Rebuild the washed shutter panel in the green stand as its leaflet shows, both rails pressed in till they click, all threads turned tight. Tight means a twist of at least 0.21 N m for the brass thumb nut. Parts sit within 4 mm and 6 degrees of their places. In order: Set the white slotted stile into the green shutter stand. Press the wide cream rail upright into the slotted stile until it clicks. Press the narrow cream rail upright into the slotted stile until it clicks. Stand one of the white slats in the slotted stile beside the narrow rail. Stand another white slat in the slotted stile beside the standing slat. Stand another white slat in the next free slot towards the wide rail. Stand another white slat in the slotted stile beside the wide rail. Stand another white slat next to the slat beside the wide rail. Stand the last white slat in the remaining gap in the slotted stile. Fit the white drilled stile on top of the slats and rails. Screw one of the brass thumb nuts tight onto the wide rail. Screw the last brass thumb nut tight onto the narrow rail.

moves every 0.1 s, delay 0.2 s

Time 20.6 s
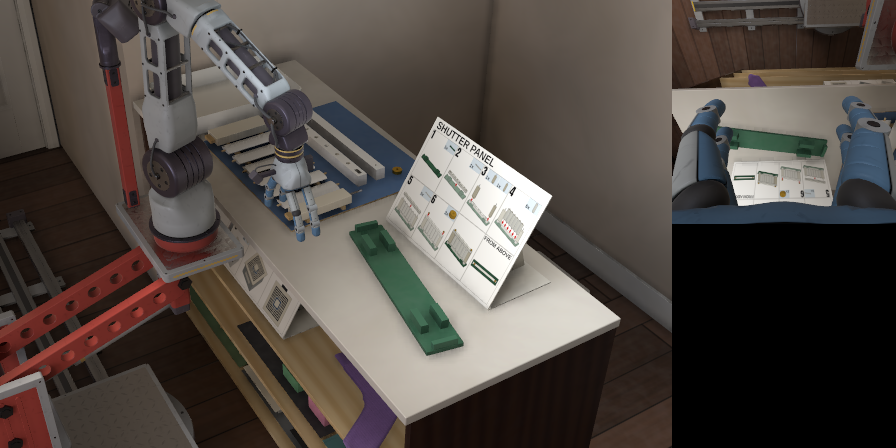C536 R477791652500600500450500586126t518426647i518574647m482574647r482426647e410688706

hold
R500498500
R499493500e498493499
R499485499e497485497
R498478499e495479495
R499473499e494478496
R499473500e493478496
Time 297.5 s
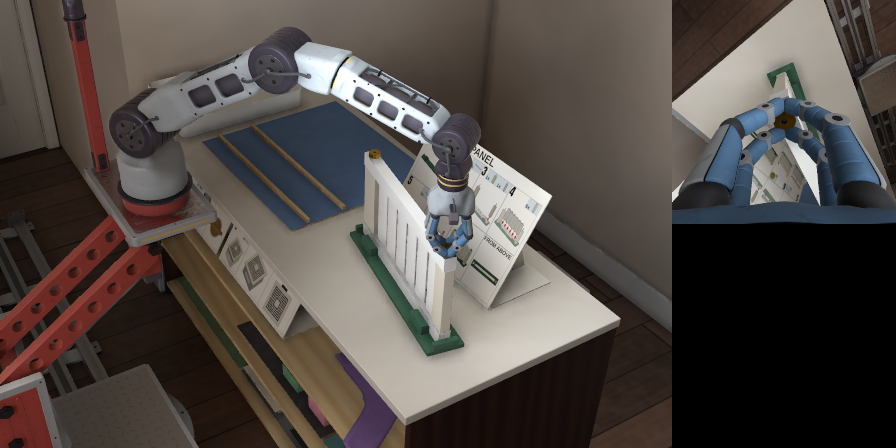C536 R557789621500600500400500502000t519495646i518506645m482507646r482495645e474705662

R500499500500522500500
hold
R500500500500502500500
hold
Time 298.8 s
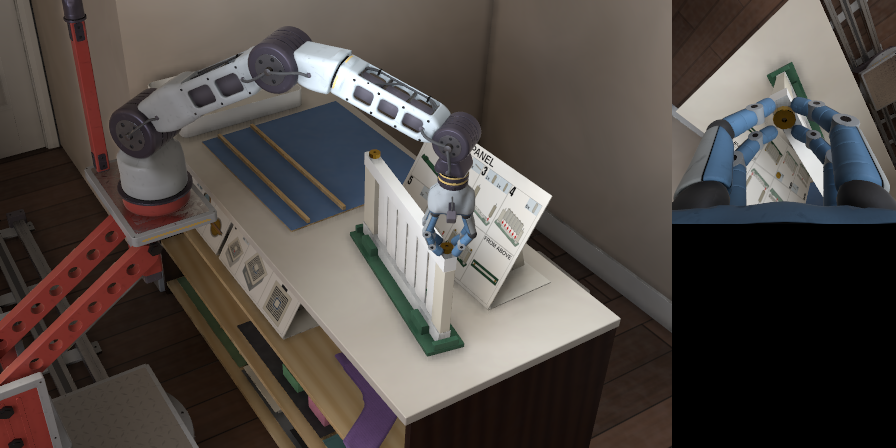C536 R557787621500600500400500502018t518483647i518517647m482517646r482482646e474705662

R500495500500443500500i500499500
R500497500500441500500
R500501500500441500500
R500504500501441500500
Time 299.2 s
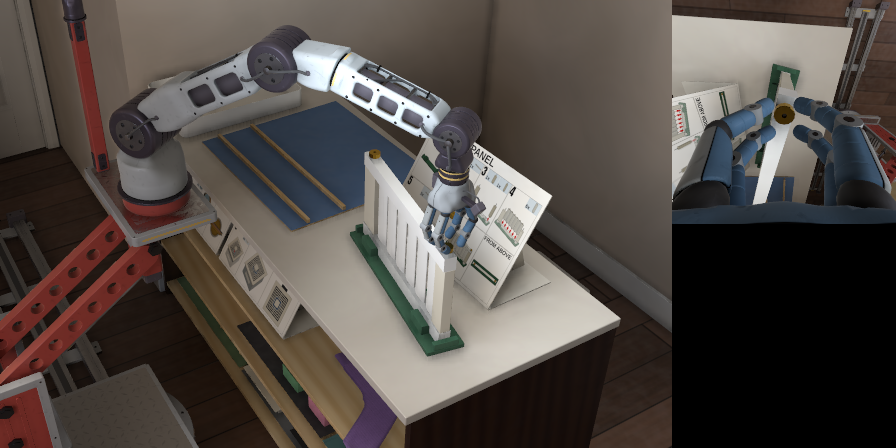C536 R557785621500600500424500434020t519482646i518519647m482518646r482482647e474704662

R500507500500441500500
R500508500500442500500
R500507500500442500500
R500505500501445500500
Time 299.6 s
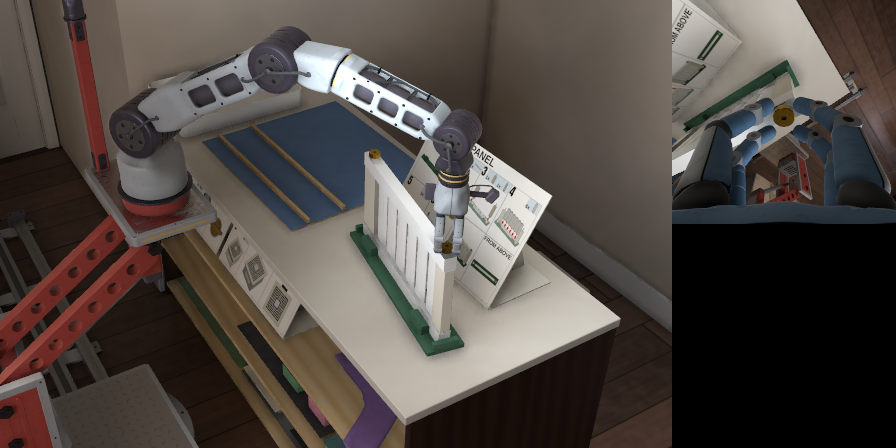C536 R557787621500600500496500400020t519482646i518518647m482518646r482482647e474705662

R500503500501464500500
R500501500500485500500
hold
hold
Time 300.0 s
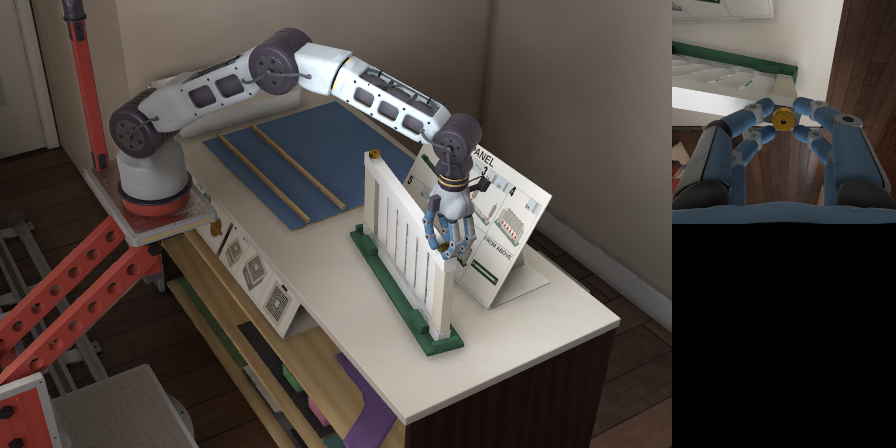C536 R557789621500600500554500416020t519482646i518518647m482518646r482482647e474705662

R500500500500501500500t500501500i500498500m500499500r500502500
R500500500500503500500t500504500i500495500m500495500r500505500
R499500500500507500500t500504500i500495500
R499500500500513500500t500504500i500495500m500495500r500505500
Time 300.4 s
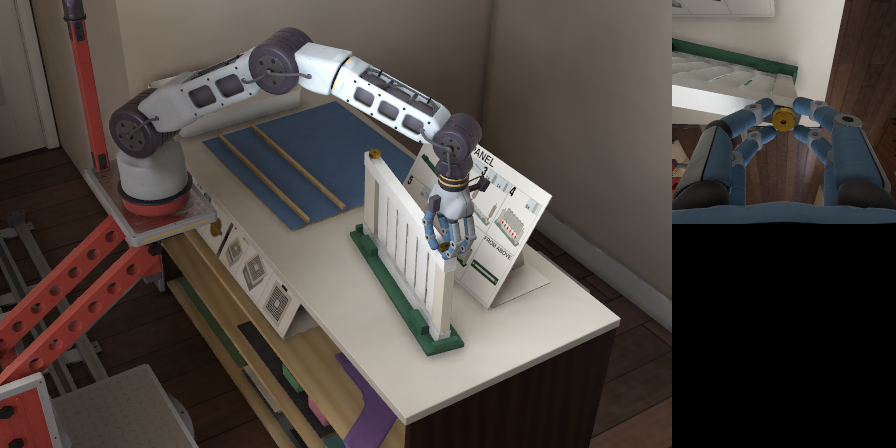C536 R557789621500600500554500416018t519483646i518517647m482518646r482483647e474705662

R499499500500524500500t500504500i500495500m500495500r500505500
R500500500500534500500t500504500i500495500m500495500r500505500
R500500500500538500500t500504500i500495500m500495500r500505500
R500500500500537500500t500504500i500494500m500495500r500505500
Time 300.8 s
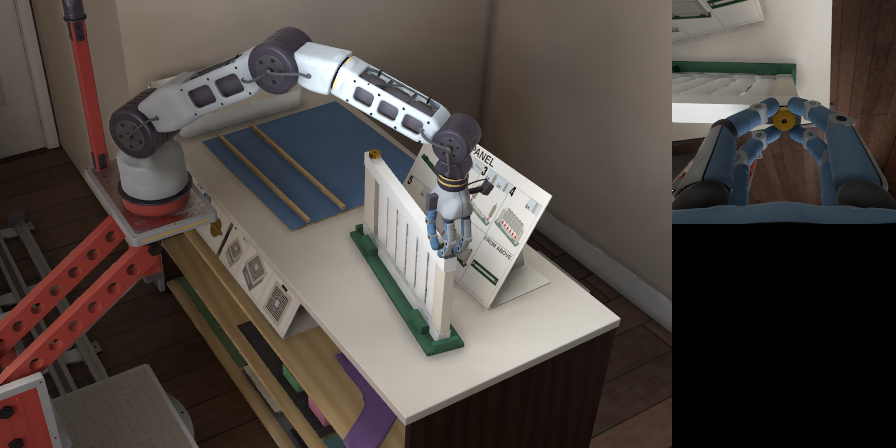C536 R557789621500600500533500405007t519488646i518511647m482512647r482489647e474705662

R500500500500536500500t500505500i500500499m500495500r500505500
R500500500500533500500t500505500i500501500m500495500
R500500500500522500500t500503499i500494498m500494498r500505498
Rt500506496i500487495m500488494r500510495
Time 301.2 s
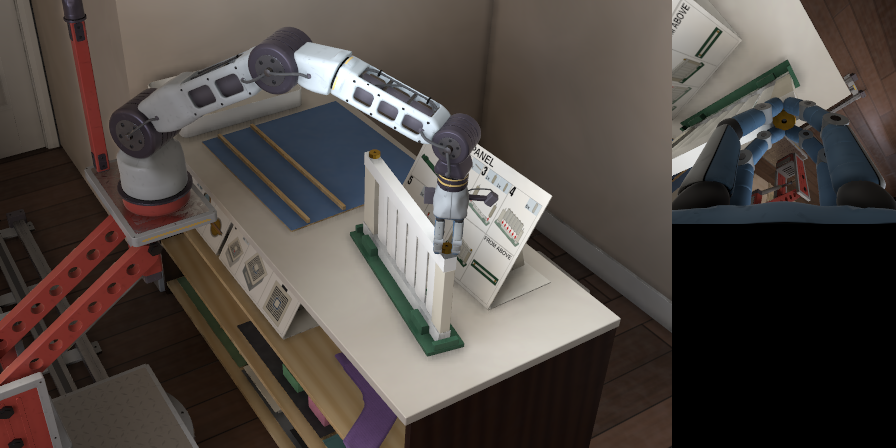C536 R557789621500600500482500402000t519493647i518507647m482508648r482494647e474705662

Rt500511494i500482492m500482490r500515492
Ri500483491m500481490r500516491
Ri500483492m500482491
R500499500499513500500
R500499500499535500500
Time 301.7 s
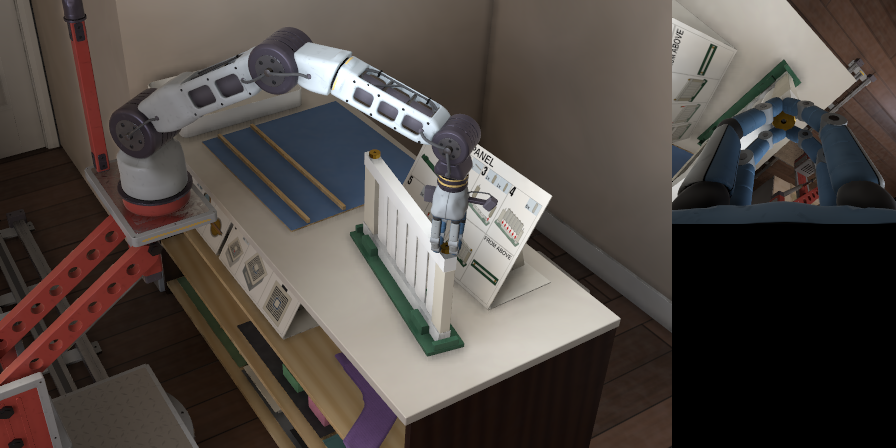C536 R557789621500600500469500405000t519493646i518504646m482507647r482496646e474705662

R500499500500540500500
R500500500500525500500
hold
hold
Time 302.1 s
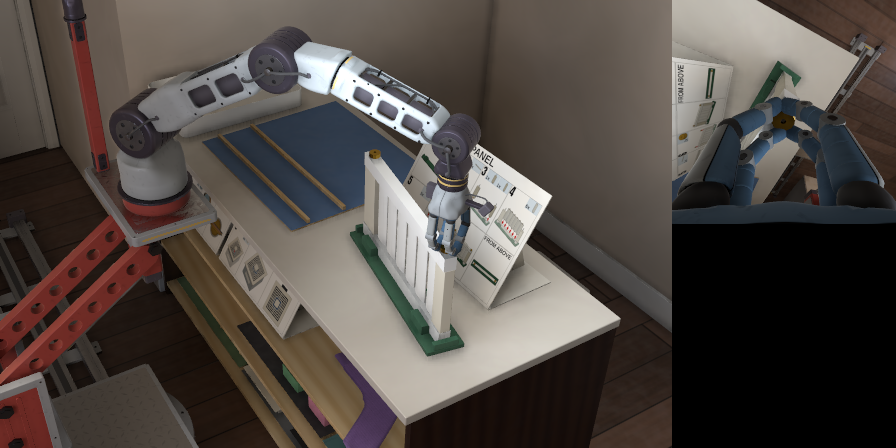C536 R557789621500600500439500421000t519492647i518503646m482507647r482497646e474705662

hold
R500500501500524500500
R500500501500543500500
R500500500500537500500t499510496i500487494m500485493r500513494
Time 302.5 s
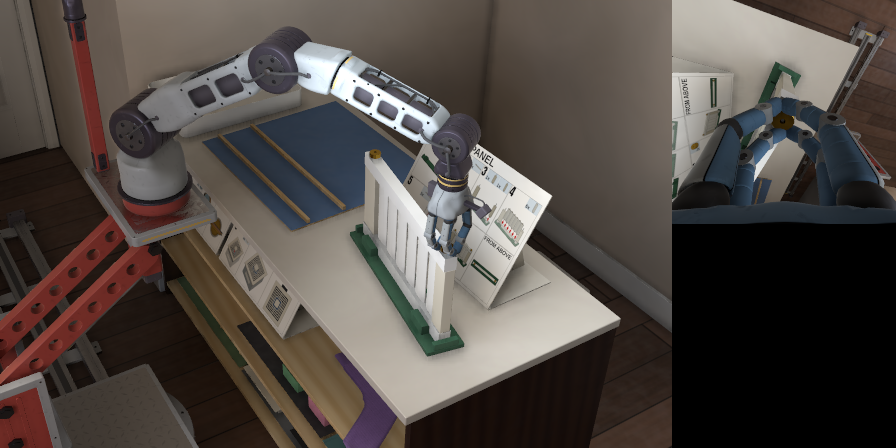C536 R557789621500600500433500426000t519493647i518503646m482507647r482497646e474705662

R500499500500516500500t499510495i500489493m500482491r500514493
Rt499512494i500488493m500481491
hold
Rt499513494
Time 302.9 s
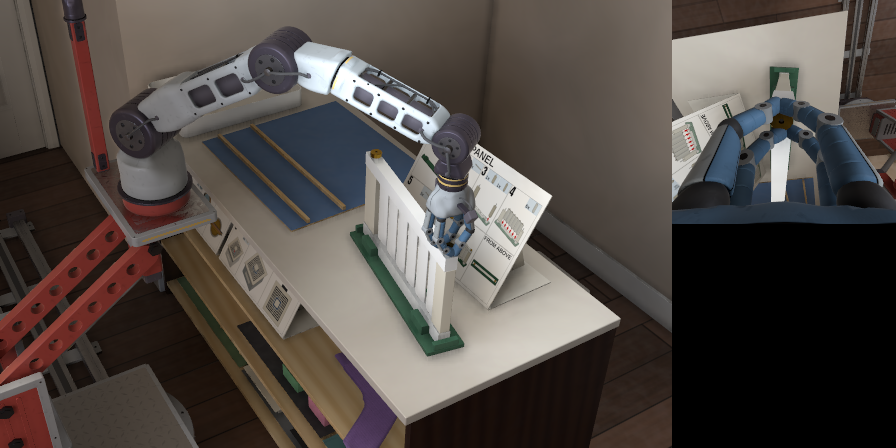C536 R557789621500600500409500460000t520492647i518500645m482508647r482497645e474705662

R500500500500513500500
R500500500500535500500
R500499500500540500500r500513493
R500499500500525500500
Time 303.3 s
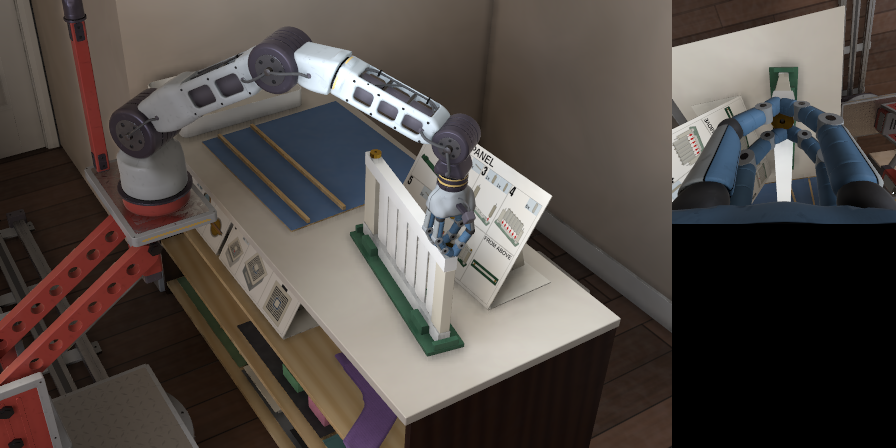C536 R557789621500600500405500470000t519492647i518500644m482507647r482499645e474705662

hold
Rm500480490
hold
Rr500511494
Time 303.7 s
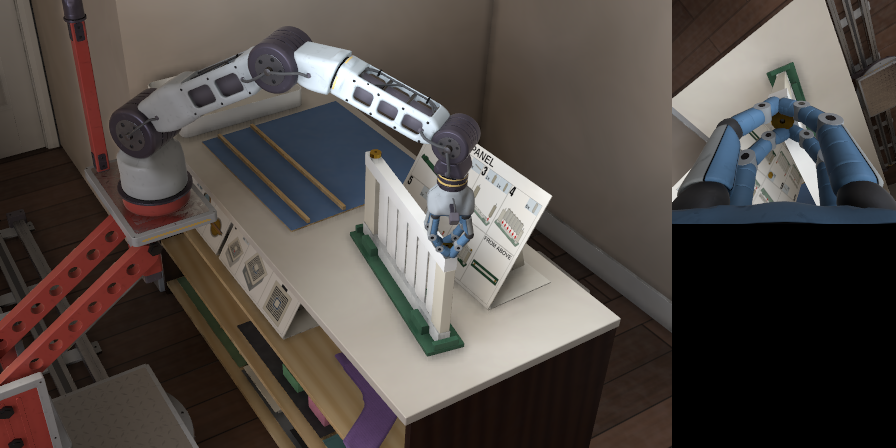C536 R557789622500600500400500500000t519490648i518500644m482509648r482500644e474705662

Rt499507495i500497497m500488493r500503497
R500499499500500500500t499494498i500513501m500503497r500487501
R500499499500497500500t499486499i500524502m500514498r500476502
R500497500500492500500t499486500i500527503m500515500r500473503
R500495500500484500500i500522503m500512501r500473504
R500494501500475500500t500496500i500508501r500477503
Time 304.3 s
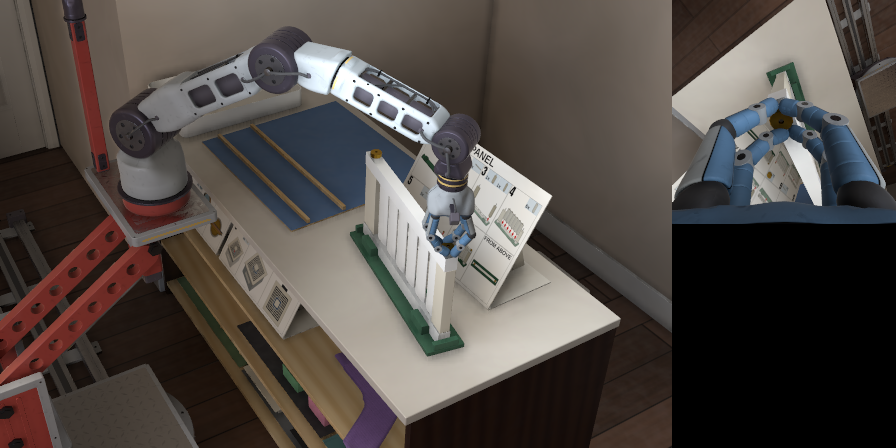C536 R557789622500600500400500498007t519484646i518508644m482514646r482495643e474705662

R498493502500460500500i500501500r500483501
R496494504500448500500t501500500r500498500
R495495502500441500500t500501500r500506500
R494497500501439500500r500509500
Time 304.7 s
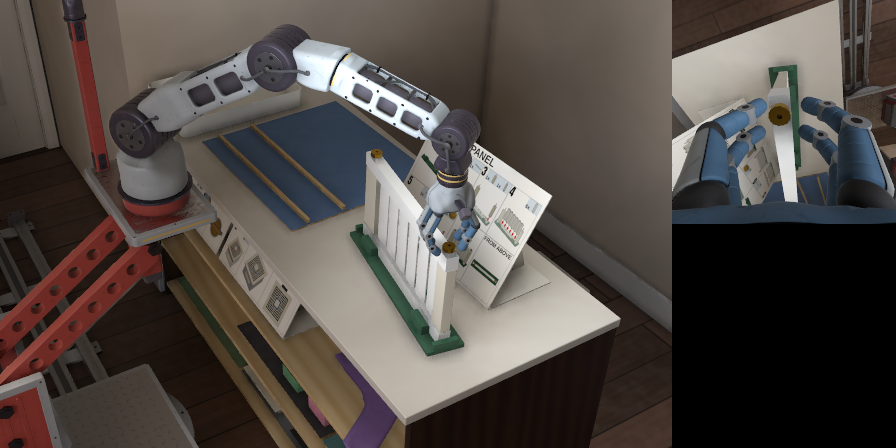C536 R557786622500600500407500464037t518474647i518527647m482525647r482467647e473703662

R494498497501438500500
R494499495500439500500
R495501494500439500500
R497500492500439500500
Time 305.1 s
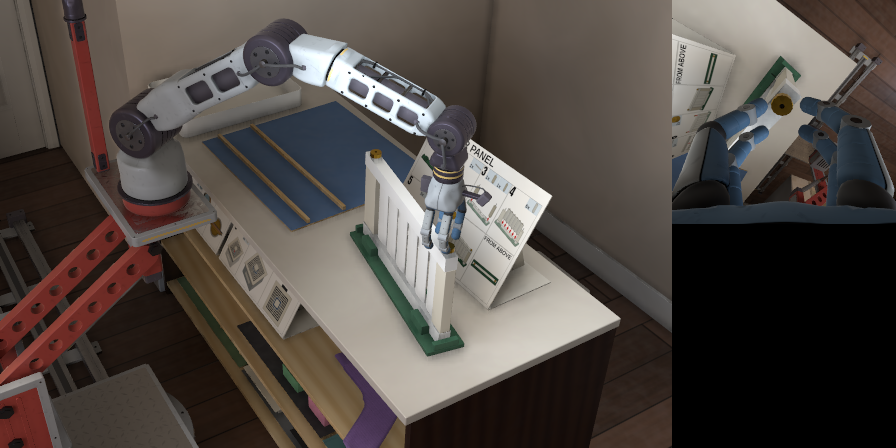C536 R554785622500600500464500407035t518475647i518526647m482525647r482473647e472701663

R500500491501439500500
R504500492501439500500
R506501494500438500500
R508500495500438500500
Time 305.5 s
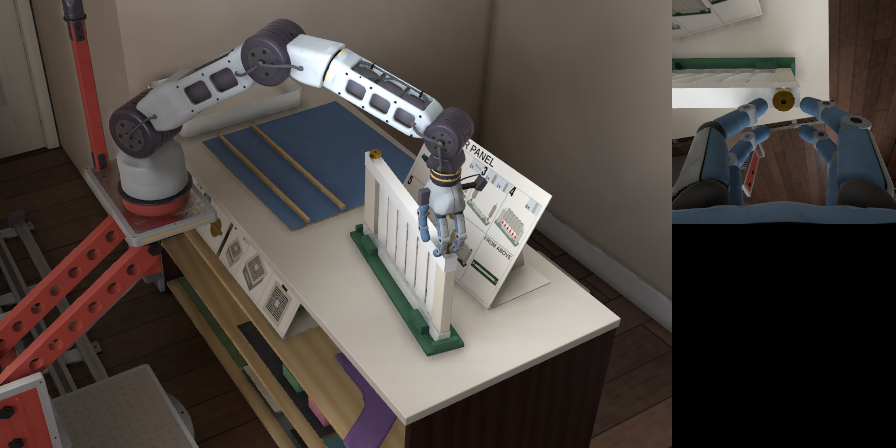C536 R553785619500600500545500411035t518475647i518526647m482525647r482474647e471701661

R509501497500439500500
R509505498500439500500
R509506501500439500500
R509508502500438500500
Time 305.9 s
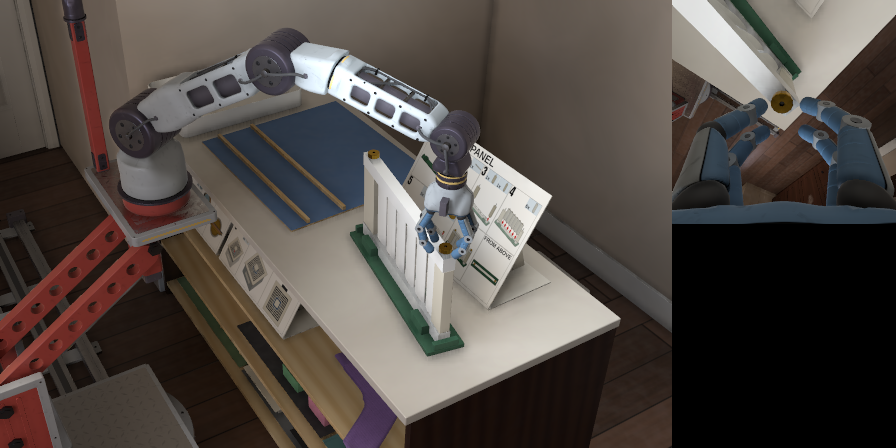C536 R556785617500600500597500475035t518475647i518526647m482525647r482474647e474705660

R508508504501438500500
R507505504501443500500
R504503503500463500500
R502502502500484500500
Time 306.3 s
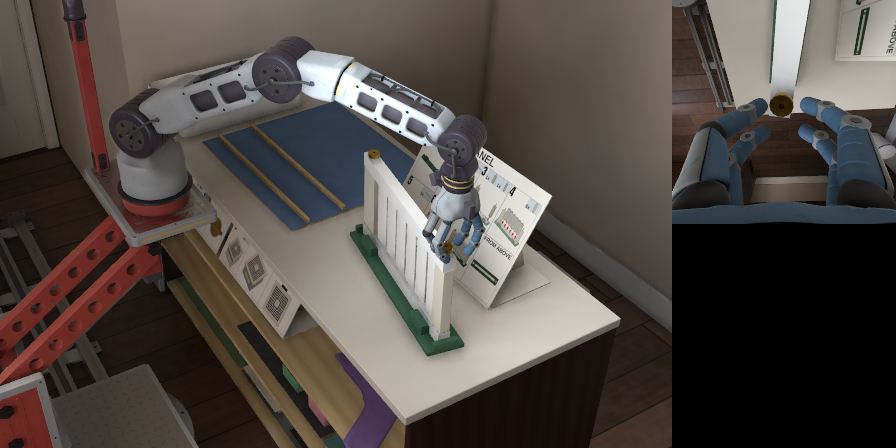C536 R560788618500600500582500557035t518475647i518526647m482525647r482474647e476709660

hold
hold
hold
hold
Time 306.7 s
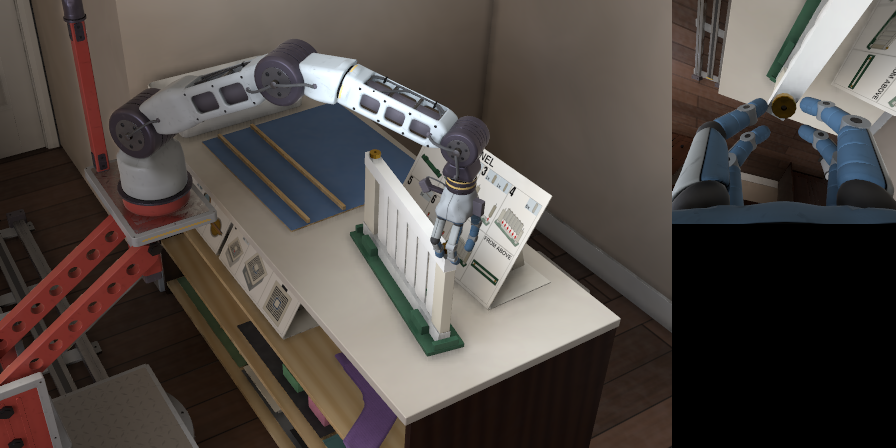C536 R561789619500600500559500581035t518475647i518526647m482525647r482474647e477711660

hold
hold
hold
hold
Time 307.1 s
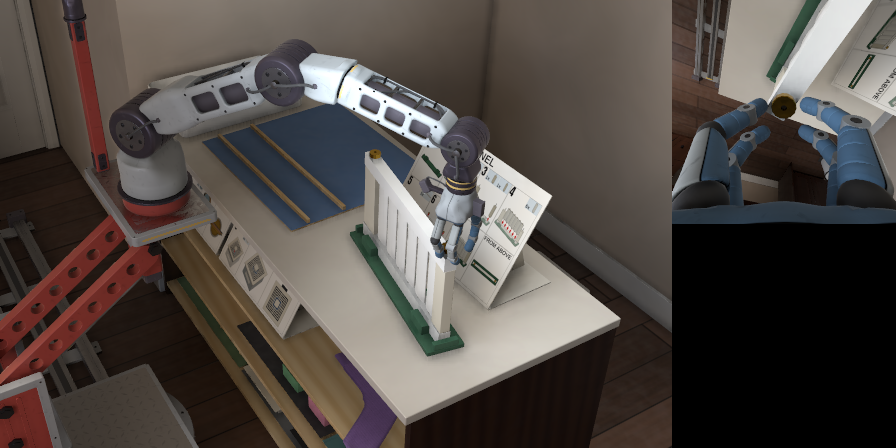C536 R561789619500600500559500581035t518475647i518526647m482525647r482474647e477711660

hold
hold
hold
hold
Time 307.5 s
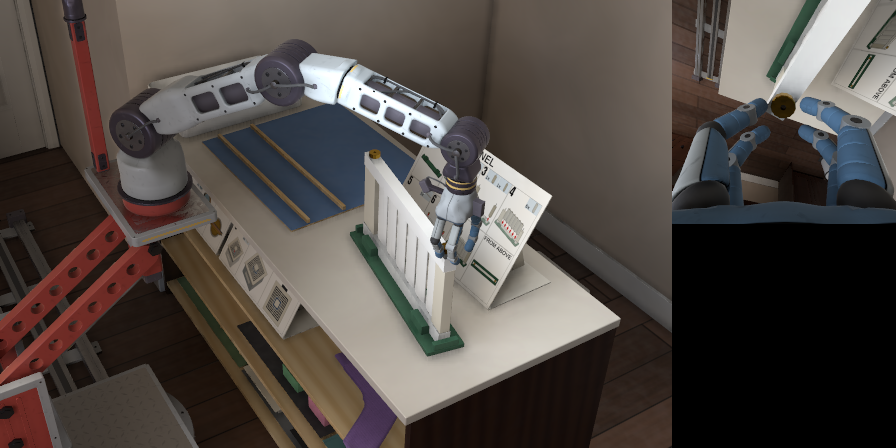C536 R561789619500600500559500580035t518475647i518526647m482525647r482474647e477711660

hold
R500499500t500501500m500499500r500501500
Rt500504500i500496500m500496500r500505500
Rt500505500i500495500m500495500r500505500
R500501499t500505500i500495500m500495500r500505500
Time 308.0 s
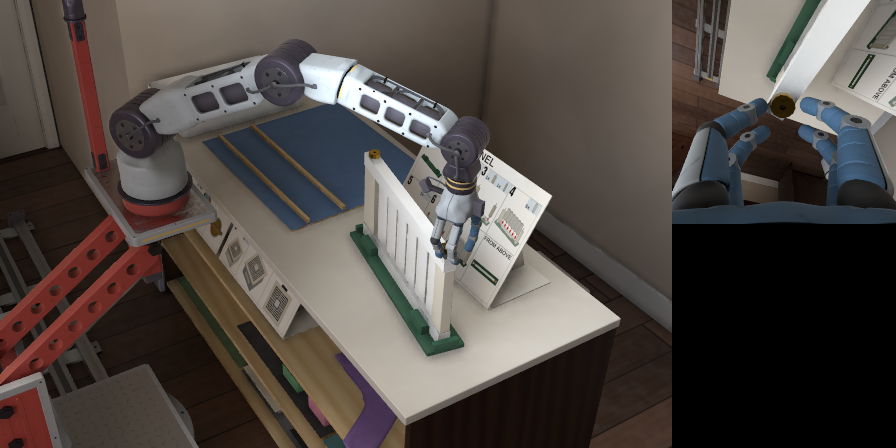C536 R561789619500600500559500580035t518475647i518526647m482525647r482475647e477711660

Rt500505500i500495500m500495500r500506500
Rt500501500i500495500m500495500r500505500
Rt500499500i500501500m500495500r500506500
Ri500501500m500495500r500506500
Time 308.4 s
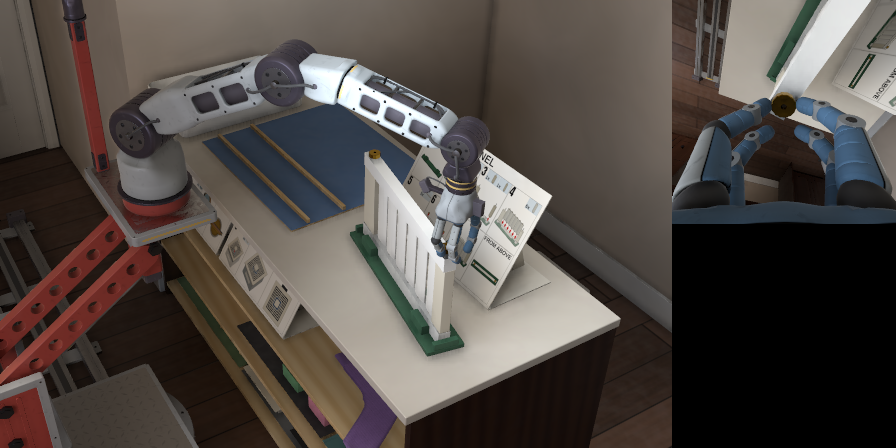C536 R561789618500600500559500580024t518480647i518521647m482520647r482481647e477711660

Rm500495500r500506500
Rm500495500r500506500
Rm500495500r500506500
Rm500494500r500506500
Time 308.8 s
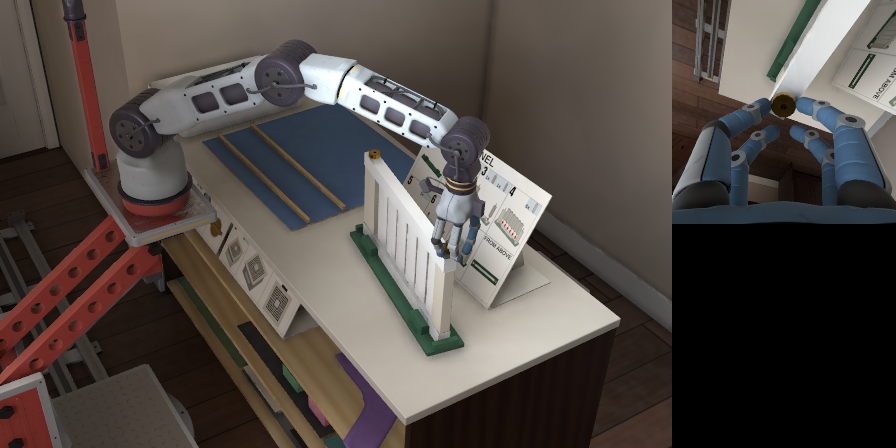C536 R561789618500600500559500580026t518479647i518521647m482514647r482488647e477711660

Rm500494500r500505500
Rt500501500i500499500m500497500r500501500
Rt500512496i500483494m500485492r500515492
Rt500523490i500469486m500472482r500529481
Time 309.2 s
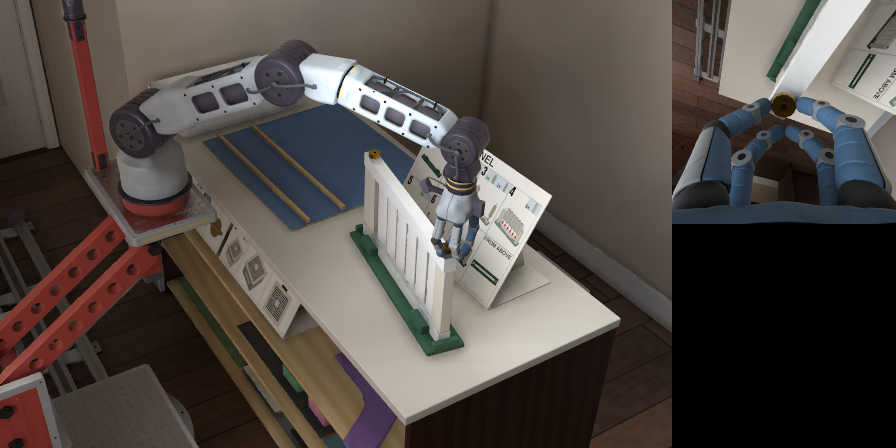C536 R561789618500600500559500580026t518479647i518521647m482508647r482494647e477711660

Rt500529485i500461477m500464473r500538472
Ri500462478m500465475r500536473
Rt500527486r500536474
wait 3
R497499498500522500500
R495499496500540500500
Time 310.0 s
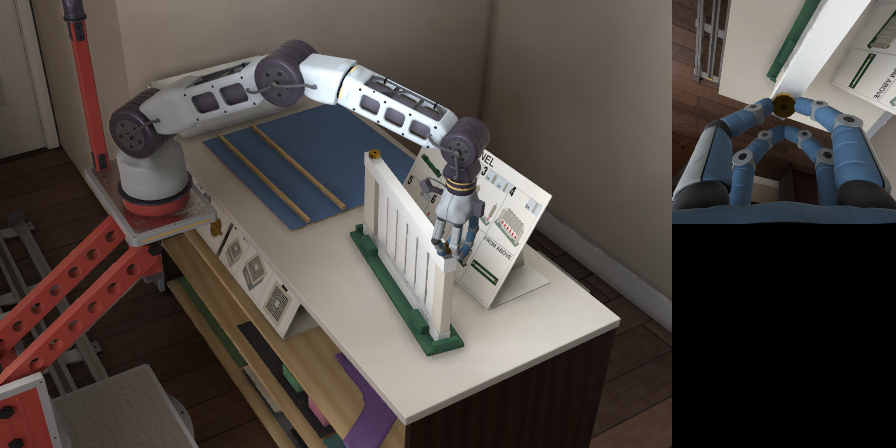C536 R561789618500600500560500580019t519483646i518518646m482505645r482496646e477711660

R495499497500534500500
R498500499500515500500
hold
hold
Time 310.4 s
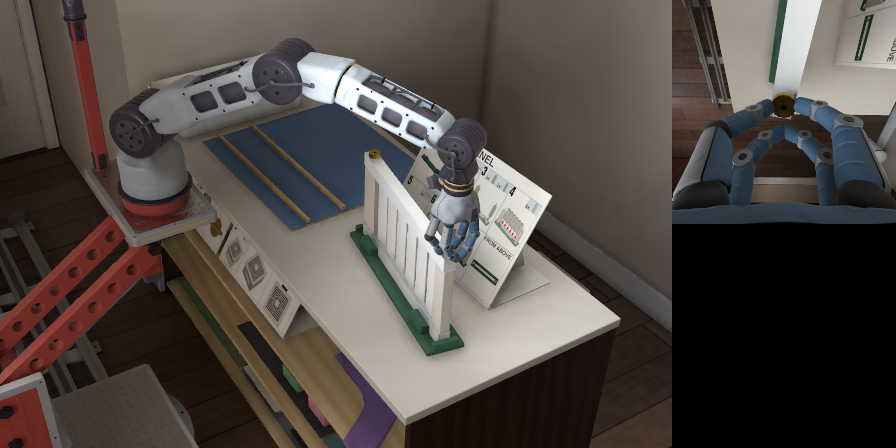C536 R559789617500600500585500552019t517483646i518518646m482505645r482496646e476710659

R499500500500510500500
R498500499500517500500
R498499499500515500500
hold
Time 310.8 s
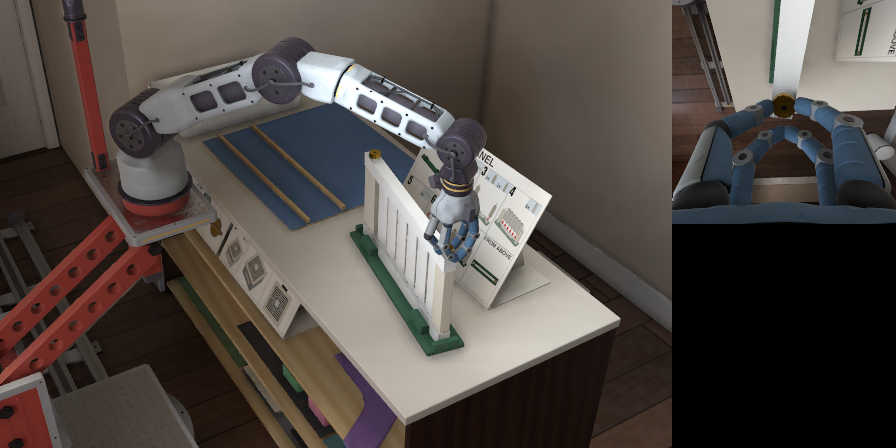C536 R559789617500600500589500545019t517483646i518518646m482505645r482496646e476709659

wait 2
R500500500t501514495i500479492m500481490r500520489
R500501500t499500500i500499500m500499500r500501500
Rt500499500i500501500m500501500r500499500
R500500500
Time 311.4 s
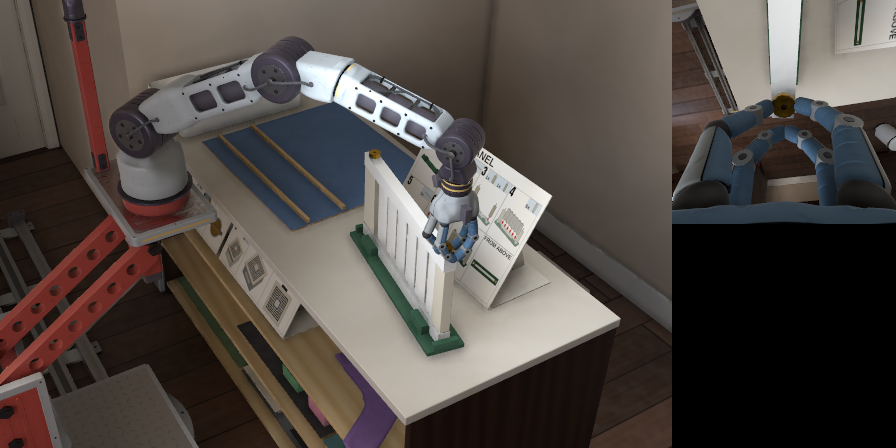C536 R559789617500600500593500538020t517482646i518518646m482506646r482495646e476709659

Rt501500499m500500499r500500499
R500499500i500500499m500500499r500500499
Rt500496500i500504500m500504500r500496500
R500497500t501491500i500509500m500512500r500488500
R500492500t501491501m500515501r500485501
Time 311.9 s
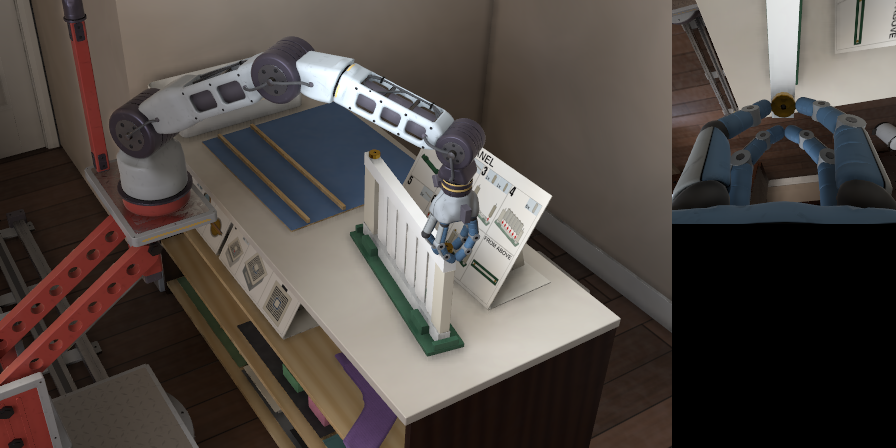C536 R559789617500600500593500537025t517479646i518521646m482508646r482493646e476709659

R499486500t501496500i500504500m500513500r500486500
R495478498t501500500i500500501m500508500r500491500
R489472496t501502500i500498500m500504500
R480471493t500503500i500497500
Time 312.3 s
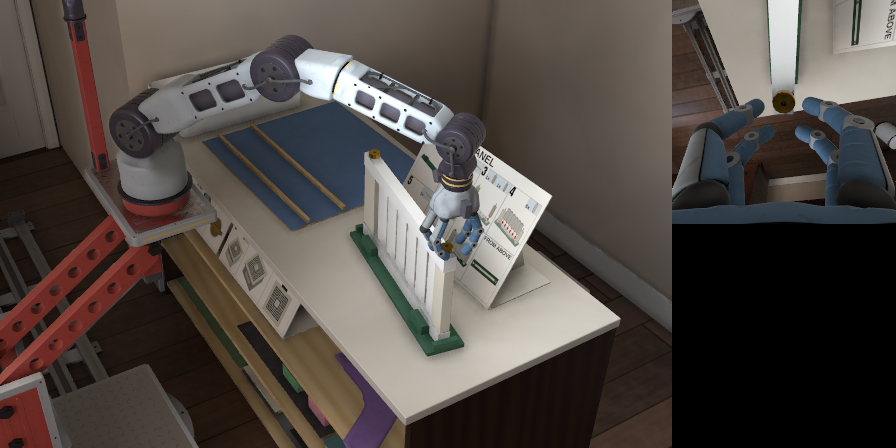C536 R558785617500600500593500537041t518471646i518528646m482522646r482478646e475708660

R474474491
R473480490t500502500
R477485492
R485492495
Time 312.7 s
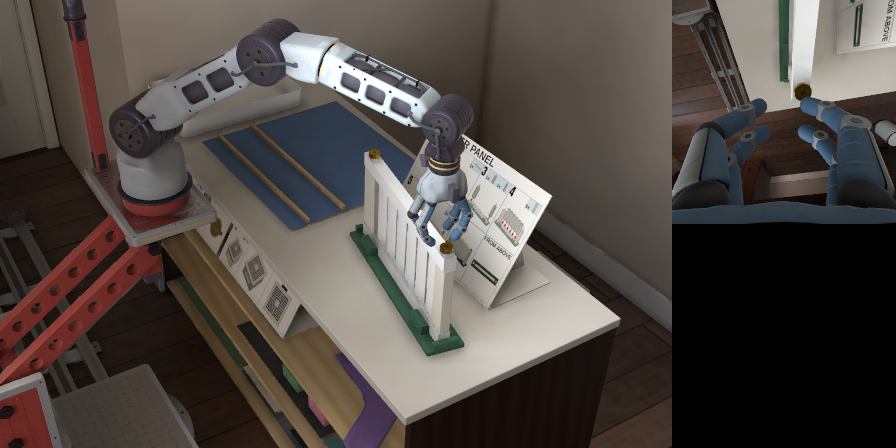C536 R550774614501600500593499537035t518474646i518526647m482525646r482475646e469700660

R491495497
hold
R499499500
hold
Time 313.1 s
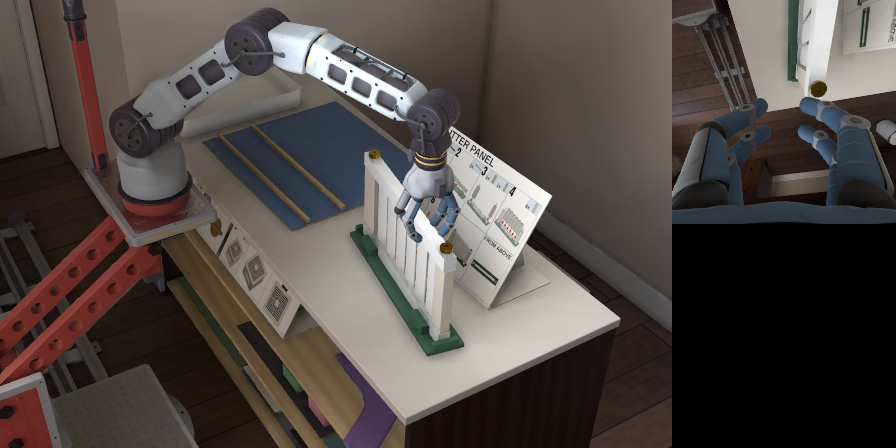C536 R545771612500600500593500537034t518475646i518526647m482525646r482475646e464694660

hold
hold
hold
hold
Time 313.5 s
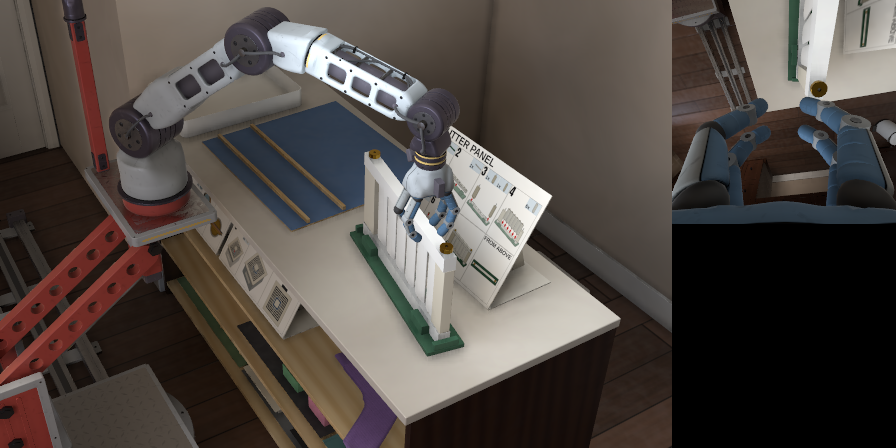C536 R544771612500600500593500537034t518475646i518526647m482525646r482475646e464694660

hold
hold
hold
hold
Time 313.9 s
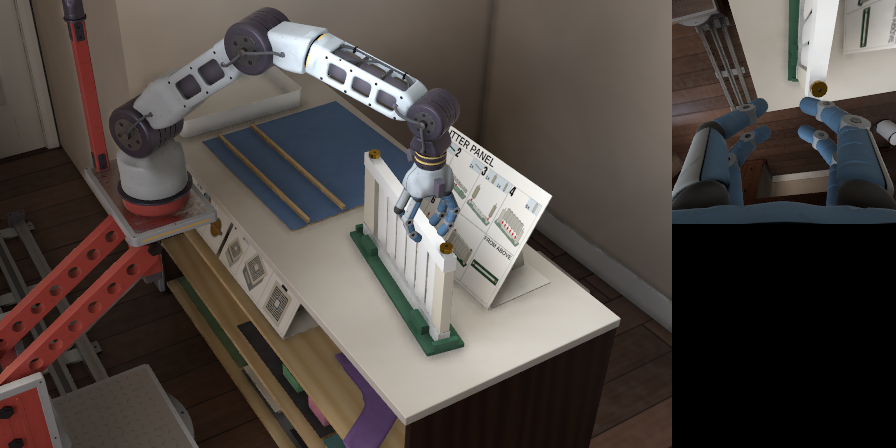C536 R544771612500600500593500537034t518475646i518526647m482525646r482475646e464694660

done
